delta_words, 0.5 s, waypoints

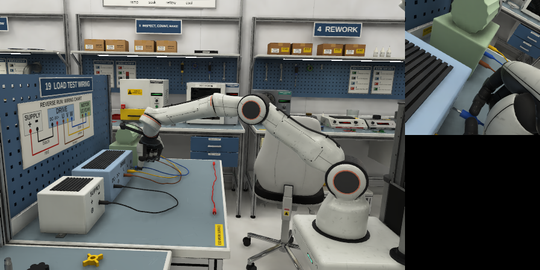R -271 420 1329, -20 98 0, -4 0 100, 0, tips 26 54 154, 27 79 156, 9 65 89, -14 62 79, -31 59 72. Base. Camera 467, 0 19 98, 100 -2 0

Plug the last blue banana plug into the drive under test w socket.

R left 7 tipaway 0t503511494i501491495m500500500r499500500l501500500 B500500500
